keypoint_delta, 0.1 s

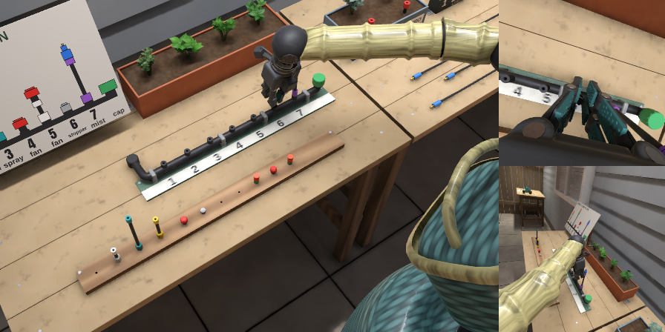R 57 1076 973, -14 97 22, 83 0 55, 12. Camera 1159, 0 82 57, 100 0 0

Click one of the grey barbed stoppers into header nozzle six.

R500504500510501507491501494
